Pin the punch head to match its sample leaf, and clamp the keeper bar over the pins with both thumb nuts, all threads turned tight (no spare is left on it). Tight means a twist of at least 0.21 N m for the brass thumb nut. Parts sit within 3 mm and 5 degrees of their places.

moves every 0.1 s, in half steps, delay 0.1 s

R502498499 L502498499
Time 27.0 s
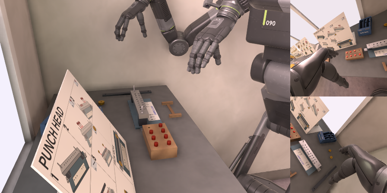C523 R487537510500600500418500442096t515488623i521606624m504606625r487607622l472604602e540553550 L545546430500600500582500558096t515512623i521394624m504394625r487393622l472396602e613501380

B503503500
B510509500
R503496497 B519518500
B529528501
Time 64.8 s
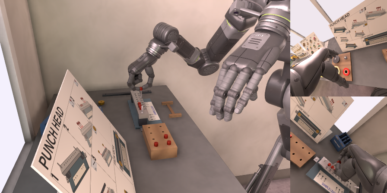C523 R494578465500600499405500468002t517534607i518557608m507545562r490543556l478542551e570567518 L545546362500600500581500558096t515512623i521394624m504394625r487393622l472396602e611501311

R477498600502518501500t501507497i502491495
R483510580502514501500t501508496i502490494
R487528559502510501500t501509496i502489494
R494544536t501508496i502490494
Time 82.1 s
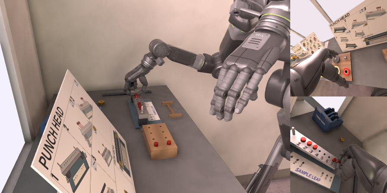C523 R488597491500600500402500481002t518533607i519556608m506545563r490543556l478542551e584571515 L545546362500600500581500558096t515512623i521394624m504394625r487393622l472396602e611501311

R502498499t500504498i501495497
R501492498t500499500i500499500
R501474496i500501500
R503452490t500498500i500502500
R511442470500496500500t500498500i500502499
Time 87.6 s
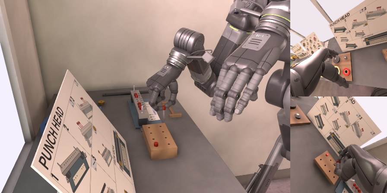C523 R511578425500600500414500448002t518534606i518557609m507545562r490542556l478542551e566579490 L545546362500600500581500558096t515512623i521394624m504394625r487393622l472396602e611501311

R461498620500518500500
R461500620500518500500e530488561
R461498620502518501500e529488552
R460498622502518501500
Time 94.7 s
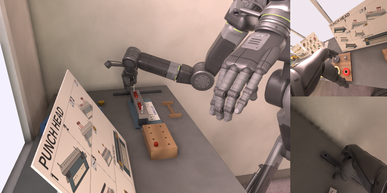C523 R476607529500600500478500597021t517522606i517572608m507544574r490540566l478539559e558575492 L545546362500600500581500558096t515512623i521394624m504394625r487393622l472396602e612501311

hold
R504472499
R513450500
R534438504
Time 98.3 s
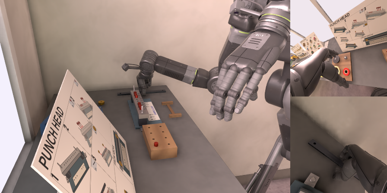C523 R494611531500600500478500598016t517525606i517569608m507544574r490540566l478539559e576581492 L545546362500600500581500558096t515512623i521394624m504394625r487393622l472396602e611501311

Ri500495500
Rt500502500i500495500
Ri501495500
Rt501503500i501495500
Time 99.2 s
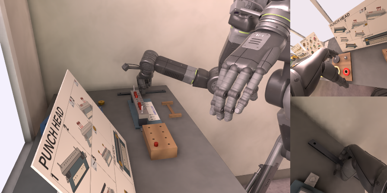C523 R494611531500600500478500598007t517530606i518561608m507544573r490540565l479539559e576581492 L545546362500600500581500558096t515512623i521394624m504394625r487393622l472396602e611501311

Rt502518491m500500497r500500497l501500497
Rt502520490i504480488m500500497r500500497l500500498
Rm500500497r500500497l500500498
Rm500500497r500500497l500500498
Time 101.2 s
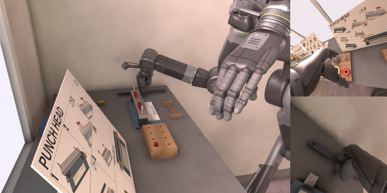C523 R494607531500600500478500598006t518531607i519561609m507544565r491540558l480538554e575580492 L545546362500600500581500558096t515512623i521394624m504394625r487393622l472396602e611501311

R504426495500496500500
R501414488500490500500
R499406475500478500500
R498414456500464500500e493490523
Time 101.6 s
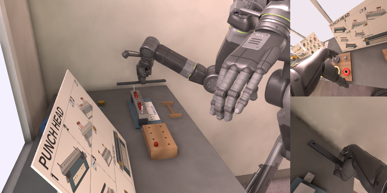C523 R494593529500600500473500596006t518531607i519561609m507544565r491540558l480538554e572579494 L545546362500600500581500558096t515512623i521394624m504394625r487393622l472396602e612501311

R497432441500452500500e506494523
R498458435500446500500e518498518
R497478432500442500500e523502513
R497490432500442500500
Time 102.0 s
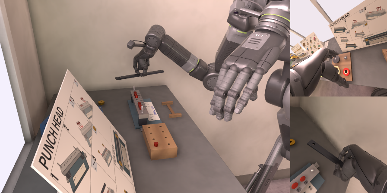C523 R493584518500600500443500582006t518531607i519561609m507544565r491540558l480538554e574578498 L545546362500600500581500558096t515512623i521394624m504394625r487393622l472396602e612501311

R499496433500444500500
R497496432500444500500
R499496433498444499500
R497496432498444499500
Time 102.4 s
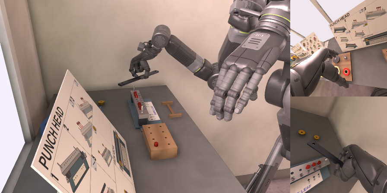C523 R493584505500600500417500556006t518531607i519561609m507544565r491540558l480538554e578579500 L545546362500600500581500558096t515512623i521394624m504394625r487393622l472396602e612501311

R499496433499444502500
R498496435499444502500
R499496433500444500500
R496496434498444499500
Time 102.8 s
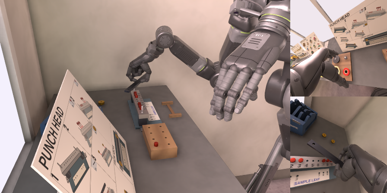C523 R492584493500600500403500523006t518531607i519561609m507544565r491540558l480538554e580578502 L545546362500600500581500558096t515512623i521394624m504394625r487393622l472396602e611501311

R496496434498444499500
R496496434498444499500
R498498437500448500500
R498508449499458502500
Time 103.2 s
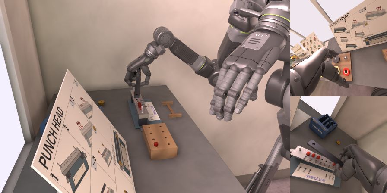C523 R491584481500600500401500487006t518531607i519561609m507544565r491540558l480538554e578576506 L545546362500600500581500558096t515512623i521394624m504394625r487393622l472396602e611501311

R500516465499472502500
R501516482500486500500
R502508492500494500500
hold
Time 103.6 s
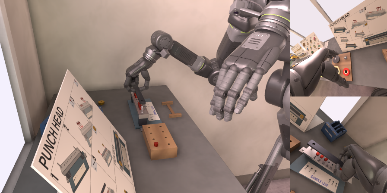C523 R491587476500600500403500474006t518531607i519561609m507544565r491540558l480538554e578576506 L545546362500600500581500558096t515512623i521394624m504394625r487393622l472396602e611501311

hold
hold
R502498501
R502502501
R502506501
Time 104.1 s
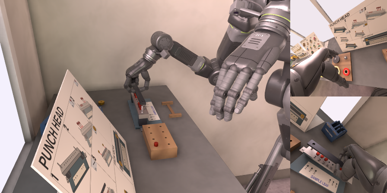C523 R491588477500600500403500474006t518531607i519561609m507544565r491540558l480538554e579576506 L545546362500600500581500558096t515512623i521394624m504394625r487393622l472396602e611501311

R502508499
R502508499
R502510499
R501510498
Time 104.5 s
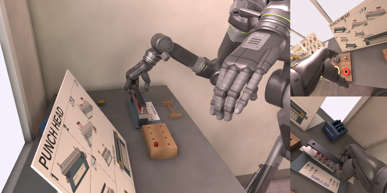C523 R491590477500600500403500474006t518531607i519561609m507544565r491540558l480538554e580576506 L545546362500600500581500558096t515512623i521394624m504394625r487393622l472396602e611501311

R501510498
R502496499
hold
hold
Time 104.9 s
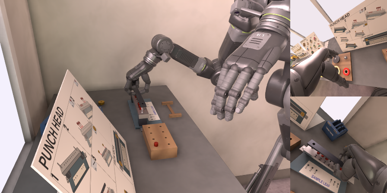C523 R491590477500600500403500474006t518531607i519561609m507544565r491540558l480538554e580576506 L545546362500600500581500558096t515512623i521394624m504394625r487393622l472396602e611501311

hold
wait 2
R501490498
R501484498
R500484500
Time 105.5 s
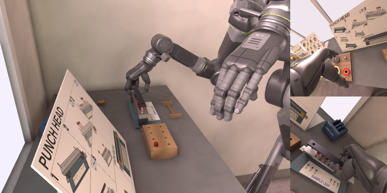C523 R491589477500600500403500474006t518531607i519561609m507544565r491540558l480538554e579576506 L545546362500600500581500558096t515512623i521394624m504394625r487393622l472396602e611501311

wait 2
R502494499
hold
R501496498
R499496496500498500500
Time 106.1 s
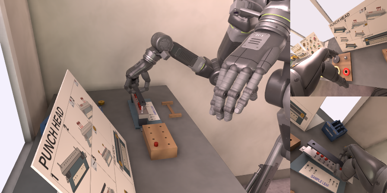C523 R491588477500600500403500474006t518531607i519561609m507544565r491540558l480538554e579576506 L545546362500600500581500558096t515512623i521394624m504394625r487393622l472396602e611501311

R499500496
R501504498
R502508499
R502508499
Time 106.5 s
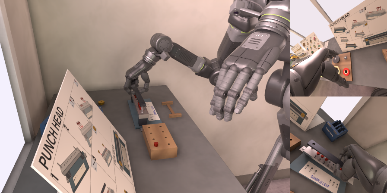C523 R491589477500600500404500473006t518531607i519561609m507544565r491540558l480538554e579576506 L545546362500600500581500558096t515512623i521394624m504394625r487393622l472396602e611501311

R502510499
R502510499
R502510499
R501508498
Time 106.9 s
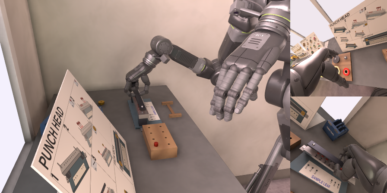C523 R491592476500600500404500473006t518531607i519561609m507544565r491540558l480538554e581576506 L545546362500600500581500558096t515512623i521394624m504394625r487393622l472396602e611501311

R502510501
R502496499
hold
hold
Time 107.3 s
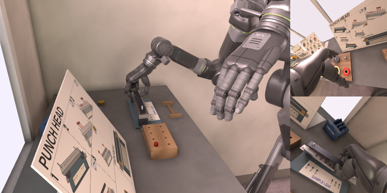C523 R491592476500600500404500473006t518531607i519561609m507544565r491540558l480538554e581576506 L545546362500600500581500558096t515512623i521394624m504394625r487393622l472396602e611501311

R500496500
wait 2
R501494498
R501480498
R501466498
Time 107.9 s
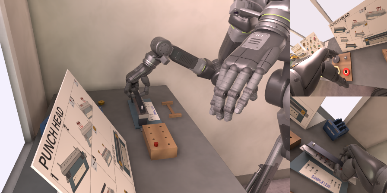C523 R491592476500600500404500473006t518531607i519561609m507544565r491540558l480538554e580576506 L545546362500600500581500558096t515512623i521394624m504394625r487393622l472396602e611501311

R502468501
R502482499
hold
hold
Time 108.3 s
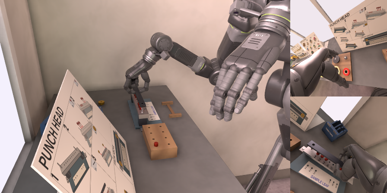C523 R491588477500600500404500473006t518531607i519561609m507544565r491540558l480538554e579576507 L545546362500600500581500558096t515512623i521394624m504394625r487393622l472396602e611501311

R502494499500502500500
R506492500500506500500
hold
R506500500500504500500
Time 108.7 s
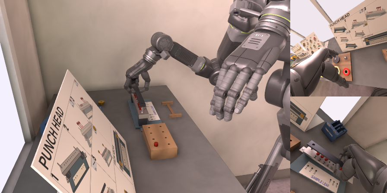C523 R491588477500600500403500476006t518531607i519561609m507544565r491540558l480538554e579576506 L545546362500600500581500558096t515512623i521394624m504394625r487393622l472396602e611501311

R504506499
R502510499
R501510498
R501510498
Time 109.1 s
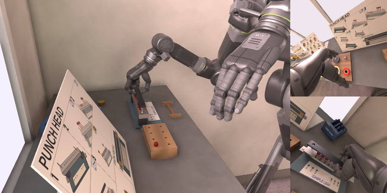C523 R492590477500600500403500476006t518531607i519561609m507544565r491540558l480538554e580576506 L545546362500600500581500558096t515512623i521394624m504394625r487393622l472396602e611501311

R502510499
R502510499
R502510499
R502510499
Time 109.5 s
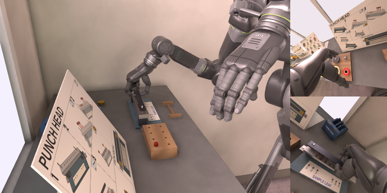C523 R491592476500600500403500476006t518531607i519561609m507544565r491540558l480538554e581577505 L545546362500600500581500558096t515512623i521394624m504394625r487393622l472396602e611501311

R502508499
R502510499
hold
R502502499
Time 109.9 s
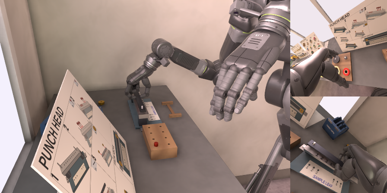C523 R492594476500600500403500476006t518531607i519561609m507544565r491540558l480538554e582577505 L545546362500600500581500558096t515512623i521394624m504394625r487393622l472396602e611501311

R502496499
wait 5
R502496501t501514493i502485492l500500501
Rt500504498i500495498l500500501
R502494501t500499500i500501500l501500500
R502492501t501498500l501500500
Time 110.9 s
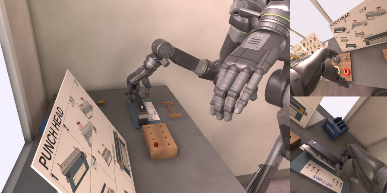C523 R492594476500600500403500476007t518531607i518561609m507544565r490540558l479538554e582577505 L545546362500600500581500558096t515512623i521394624m504394625r487393622l472396602e611501311

R497476503t500497500i500502499
R488460507t500497500i500502499
R466456515500496500500t499494501i499507500m500500502r500500502l500500501
R445466525500494500500t499491499i499510499m500499505r500498503l500500503
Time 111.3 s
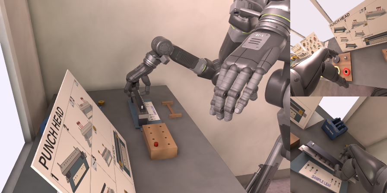C523 R490590478500600500403500476012t518527607i518564608m507544565r490540558l480538554e578576507 L545546362500600500581500558096t515512623i521394624m504394625r487393622l472396602e611501311

R422482540500492500500t499494499i499508499m500500506r500500505
R406492550500492500500t499498499m499500506
R393498558500492500500i499501500r500500503l500500501
R386500561499490502500m500500503l500500501
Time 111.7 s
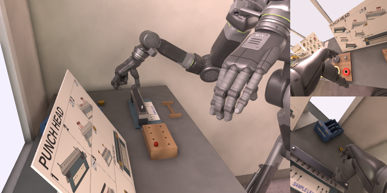C523 R475587485501600500404501471023t517520607i517573608m506543572r491540563l479538557e564570510 L545546362500600500581500558096t515512623i521394624m504394625r487393622l472396602e611501311

R387516559499490502500r499500502
R397536553501492502500l500501501
R424560540501494502500r500500502
R450574527501496502500r500500501l500501501
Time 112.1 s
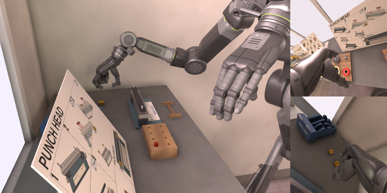C523 R455591496501600500406501466022t516521607i516573608m506544574r490540565l479538558e550562510 L545546362500600500581500558096t515512623i521394624m504394625r487393622l472396602e612501311

R475572514
R490560505
R500534500l500500501
R502514499
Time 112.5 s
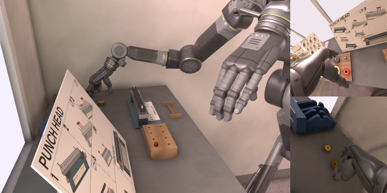C523 R449604499501600500407500464022t516521607i516573608m506544574r490540566l479539559e548562508 L545546362500600500581500558096t515512623i521394624m504394625r487393622l472396602e612501311

hold
hold
hold
R502512499t501505500i501495500
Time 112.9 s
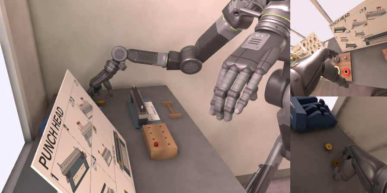C523 R449605499500600500407500465022t516521607i516573608m506544574r490540566l478539560e548563508 L545546362500600500581500558096t515512623i521394624m504394625r487393622l472396602e612501311

R502524501
R504528499i501495500
R502518501t500502500i500495500
R502510499i500495500
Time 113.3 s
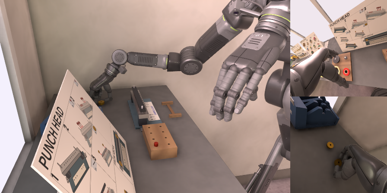C523 R450610499500600500407500464014t517526607i517567608m506544574r490540566l478539560e548563507 L545546362500600500581500558096t515512623i521394624m504394625r487393622l472396602e612501311

Rt499497500i500495500
Rt500500499i500499499
Rt501505498i501496498m500500497r500501498l501501498
Rt501510497i501494497r500500497
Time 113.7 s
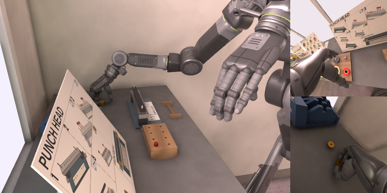C523 R449610499500600500407500465013t517525606i518564607m507544574r490540565l479539559e548563507 L545546362500600500581500558096t515512623i521394624m504394625r487393622l472396602e612501311

Ri501493497m500500497r500500497l501500497
Rt500509497i501491496m500500497r500500497l501500497
Ri502490496m500500497r500500497
R502494499m500500497r500500497l500500498
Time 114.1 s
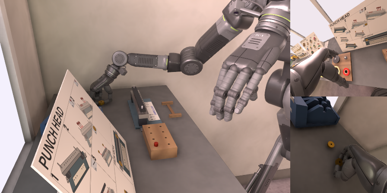C523 R449610499500600500406500465012t518527607i518565608m507544569r490540561l479540555e548563507 L545546362500600500581500558096t515512623i521394624m504394625r487393622l472396602e612501311

R502486501m500500497r500500497l500500498
R502464501
R502438501m500500497r500501498l500501498
R509406498500498500500
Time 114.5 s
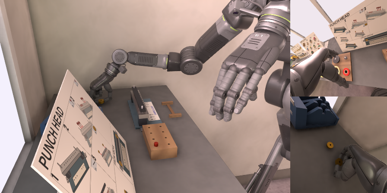C523 R449605499500600500406500465012t517527607i518565608m507544566r490540558l479540553e548563508 L545546362500600500581500558096t515512623i521394624m504394625r487393622l472396602e612501311

R523386500e503486524
R557386504500496500500m500501498r500501499l500501499
R594406507500494500500
R622440509500490500500
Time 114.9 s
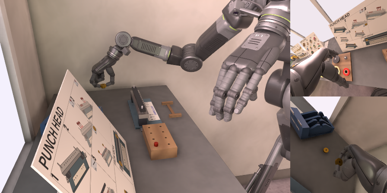C523 R458586500499600500407500463012t517527607i518565608m507545563r490541557l478541552e553562514 L545546362500600500581500558096t515512623i521394624m504394625r487393622l472396602e612501311

R635468510498490499500r499501499l500501499
R626492510499492498500
R606504508499492498500
R574522505
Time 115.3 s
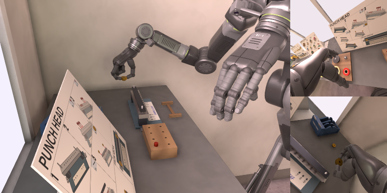C523 R480582502499600500409499458012t517527607i518565608m507545563r490542556l478542551e571567518 L545546362500600500581500558096t515512623i521394624m504394625r487393622l472396602e612501311

R545534503501496498500
R520530502
R508516500
R502504499
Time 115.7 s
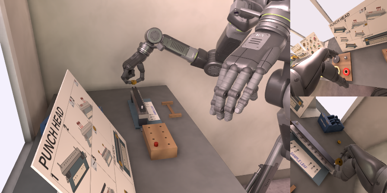C523 R486588502500600500410500456012t517527607i518565608m507545563r490542556l478542551e578569518 L545546362500600500581500558096t515512623i521394624m504394625r487393622l472396602e612501311

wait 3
R501498498
R502502499
R502506499
R502510499
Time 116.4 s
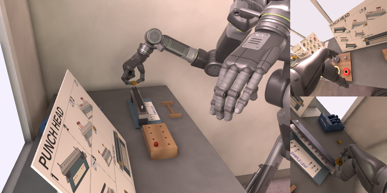C523 R486588502500600500410500456012t517527607i518565608m507545563r490542556l478542551e578569517 L545546362500600500581500558096t515512623i521394624m504394625r487393622l472396602e612501311

R501510498
R501510498
R502508499
hold
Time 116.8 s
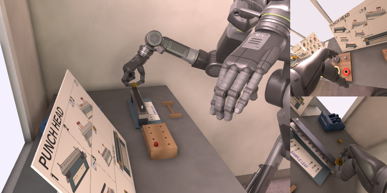C523 R486591502500600500410500456012t517527607i518565608m507545563r490542556l478542551e579570517 L545546362500600500581500558096t515512623i521394624m504394625r487393622l472396602e612501311

hold
R501502498501546498500e509524463
R501502498501592498500
R501502498500626500500
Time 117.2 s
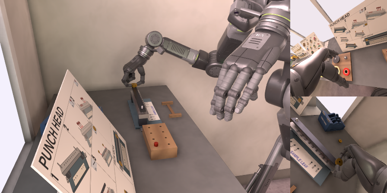C523 R486591502500600500405500470012t517527607i518565608m507545563r490542556l478542551e580573511 L545545362500600500581500558096t515512623i521394624m504394625r487393622l472396602e612501311

R501502498500632500500
R501502498500634500500
R501502498500624500500
R501500498502586501500
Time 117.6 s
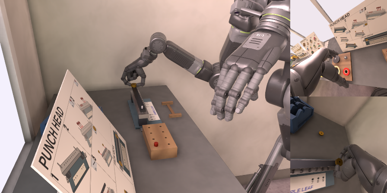C523 R487591502500600499414500550012t517527607i518565608m507545563r490542556l478542551e575581491 L545546362500600500581500558096t515512623i521394624m504394625r487393622l472396602e611501311

hold
R501500498501512498500
hold
hold
